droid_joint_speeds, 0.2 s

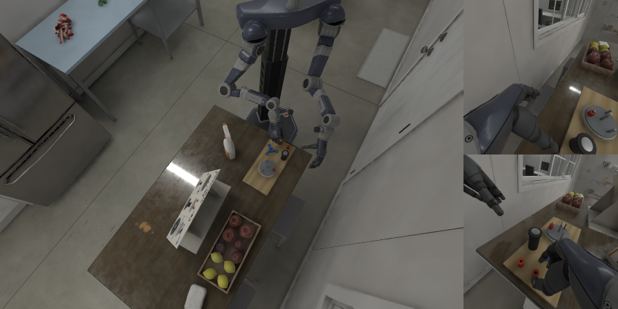R joints 64 39 -104 105 2 -66 94, 495 -141 63, 22 36 -91, 85 -53 0, 18, tips 15 24 124, 15 70 125, 6 43 74, -10 40 66, -22 39 60. L joints -28 50 28 54 4 -63 21, 664 -53 133, -6 -61 -79, -99 -8 14, 96, tips 15 12 123, 21 -106 124, 4 -106 125, -13 -107 122, -28 -104 102. Torso joints 737. Base. Camera 1100 -509 1425, -40 4 -92, 22 97 -6

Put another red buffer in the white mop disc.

[-0.01, -0.01, 0.01, -0.02, -0.01, 0.01, 0.00, 0.81, 0.000, 0.000, 0.000, 0.000, 0.000, 0.000, 0.000, 0.000, 0.000, 0.000, 0.000, 0.000, 0.000, 0.000, 0.000, 0.00, 0.00, 0.00, -0.01, 0.00, 0.00, 0.00, 0.00, 0.000, 0.000, 0.000, 0.000, 0.000, 0.000, 0.000, 0.000, 0.000, 0.000, 0.000, 0.000, 0.000, 0.000, 0.000, 0.000, 0.000, 0.000, 0.00]
